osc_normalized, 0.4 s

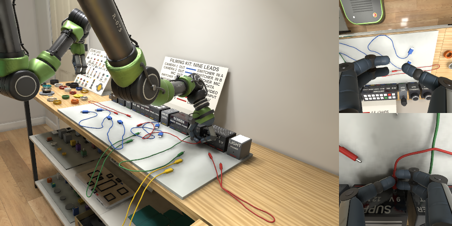R 627 -152 28, 2 0 -100, -11 99 0, 0, tips 0 -9 126, 12 8 131, -12 8 130. L 371 370 230, 0 0 -100, 18 98 0, 20, tips 0 19 130, 12 -18 131, -12 -18 131. Base. Camera -97 -672 447, 68 66 -33, 71 -70 7

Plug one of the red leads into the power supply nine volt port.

[0.047, 0.001, 0.009, 0.000, 0.000, 0.000, 1.00, 0.000, 0.000, 0.000, 0.000, 0.000, 0.000, 0.000, 0.000, 0.000, 0.000, 0.000, 0.000, 0.000, 0.000, 0.000, 0.67, 0.000, 0.000, 0.000, 0.000, 0.000, 0.000, 0.000, 0.000, 0.000, 0.000, 0.000, 0.000]
